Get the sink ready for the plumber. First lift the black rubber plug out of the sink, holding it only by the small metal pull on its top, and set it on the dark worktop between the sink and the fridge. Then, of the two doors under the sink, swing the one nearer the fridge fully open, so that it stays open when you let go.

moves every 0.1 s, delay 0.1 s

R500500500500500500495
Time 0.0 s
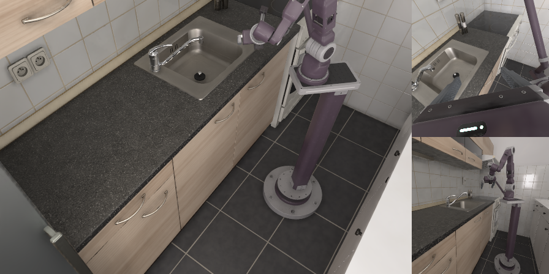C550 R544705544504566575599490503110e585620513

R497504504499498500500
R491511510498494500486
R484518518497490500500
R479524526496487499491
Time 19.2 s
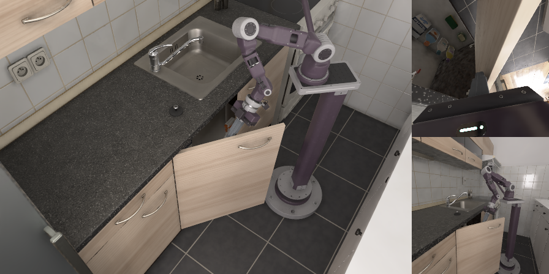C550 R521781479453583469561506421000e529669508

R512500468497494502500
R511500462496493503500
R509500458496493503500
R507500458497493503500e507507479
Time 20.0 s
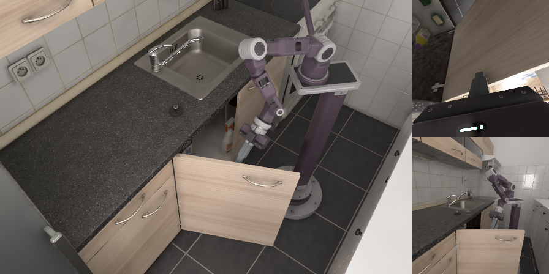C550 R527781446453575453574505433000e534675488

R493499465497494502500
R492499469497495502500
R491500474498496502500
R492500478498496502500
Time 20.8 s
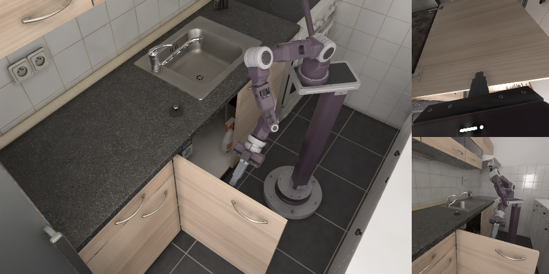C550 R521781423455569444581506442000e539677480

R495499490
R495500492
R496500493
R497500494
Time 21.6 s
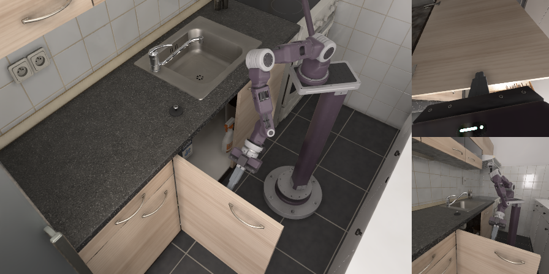C550 R518781418455569444581506441000e540678478

R509486511500499500536
R514479517
R518473521500500500540
R519471524500501500540
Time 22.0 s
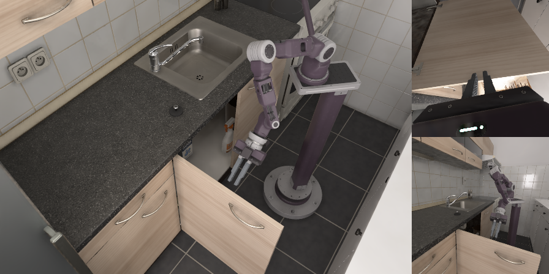C550 R522774423455569444581506442027e540672480

R518473523500501500540
R515479518500500500528
R510485512
R504493506
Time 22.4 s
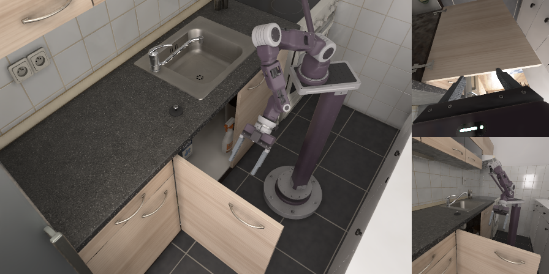C550 R529763432455569443581505442085e543660485

R501498502
hold
hold
hold
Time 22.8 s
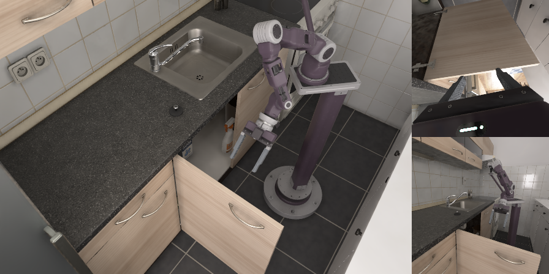C550 R530762433455569444581505442085e544658486

hold
hold
hold
hold
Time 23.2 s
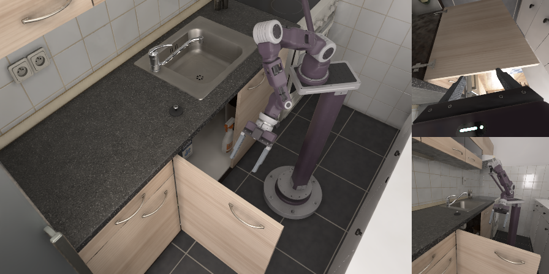C550 R530762433455569444581505442085e544658486

done
